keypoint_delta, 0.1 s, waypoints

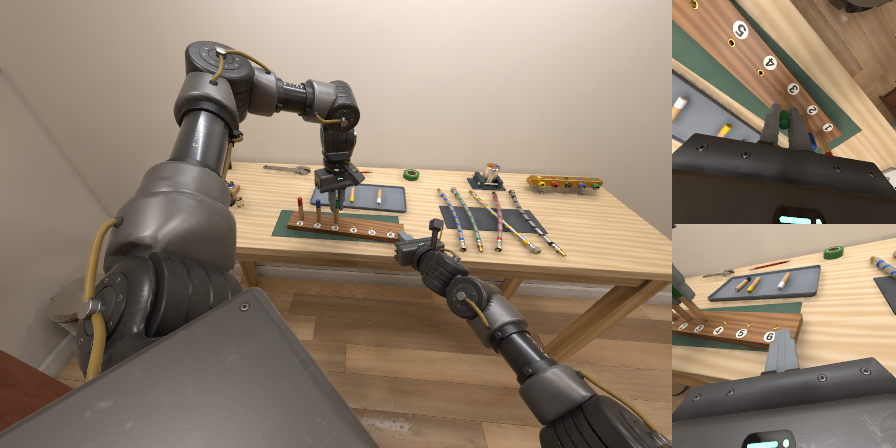R 188 501 537, -20 33 92, 98 0 21, 0. L 2 451 608, 0 100 0, -92 0 -40, 13. Camera 534, 0 65 76, 100 0 0

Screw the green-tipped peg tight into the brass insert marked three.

R501506500501502499501502499 L501501501508501477492501524
